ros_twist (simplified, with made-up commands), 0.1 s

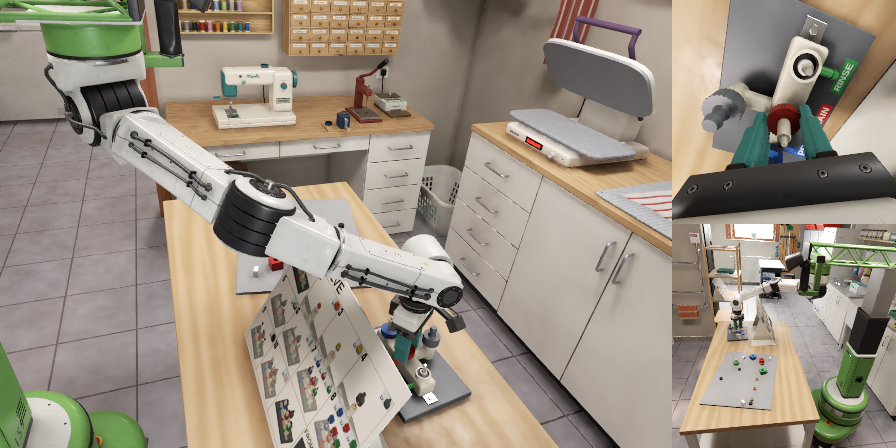R 841 -287 64, 0 0 -100, -78 -63 0, 37. Base. Camera 466 -865 769, 28 80 -53, 95 -29 7

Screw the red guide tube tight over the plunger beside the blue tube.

twist: {linear: {x: 0.000, y: 0.000, z: 0.000}, angular: {x: 0.00, y: 0.00, z: -2.27}}
gripper: {position: 0.028}
cmd_vel: {linear: {x: 0.000, y: 0.000}, angular: {z: 0.00}}
